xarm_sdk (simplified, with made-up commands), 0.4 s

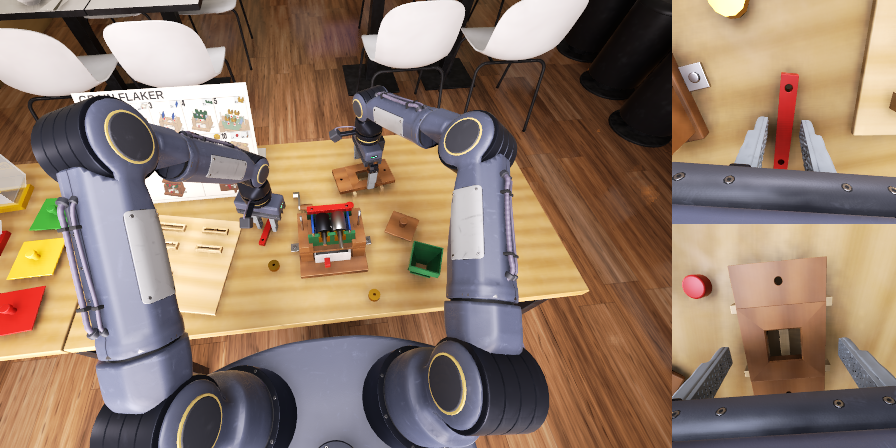R 651 -158 51, 0 0 -100, 99 17 0, 110. L 509 127 19, -1 0 -100, 31 95 0, 32. Base. Camera 43 -8 733, 53 -6 -84, -11 -99 0
right.set_servo_cartesian([651.0, -157.5, 51.3, 179.8, -0.1, 99.6])
right.set_gripper_position(850)
left.set_servo_cartesian([509.3, 127.4, 19.2, 179.9, -0.4, 162.1])
left.set_gripper_position(249)
base.move(0.0, 0.0, 0.0)

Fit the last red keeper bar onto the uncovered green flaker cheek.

left.set_servo_cartesian([509.1, 127.4, 18.5, 179.8, 0.1, 162.1])
left.set_gripper_position(2)
